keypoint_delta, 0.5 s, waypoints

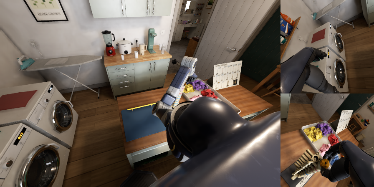R 342 452 570, -1 100 1, 77 0 64, 20, tips 15 29 124, 24 65 126, 6 64 125, -10 41 57, -22 42 51. L -564 262 48, 0 100 0, 64 0 -76, 96, tips 15 12 123, 21 -106 124, 4 -106 125, -13 -107 122, -28 -104 102. Base. Head -40 45. Camera 1625, 0 70 71, 100 0 0

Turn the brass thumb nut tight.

R496500501508500532494500463t500507498i499494499m500495498r500500500l500500500 L500500499500500500501499500 B500500500 E500500
